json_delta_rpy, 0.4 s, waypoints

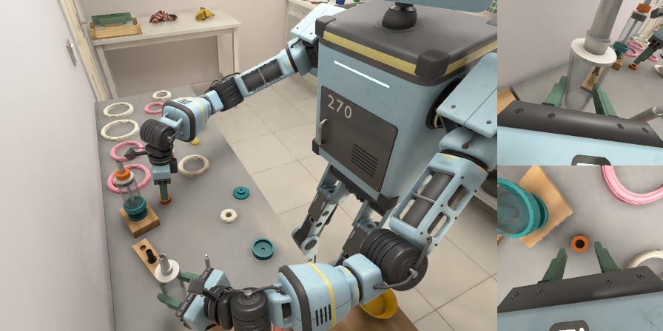R 579 -248 49, 10 -2 -99, -27 -96 0, 52. L 661 89 82, 51 -79 -35, -84 -54 0, 48. Base. Camera 667 440 699, -38 -66 -65, -87 50 0

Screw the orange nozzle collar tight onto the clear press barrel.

{"right": {"position": {"x": 4.4, "y": -1.1, "z": -31.6}, "rotation": {"roll": -0.2, "pitch": -0.3, "yaw": -0.3}}, "left": {"position": {"x": 0.1, "y": 0.0, "z": 0.3}, "grip": 0.37}}
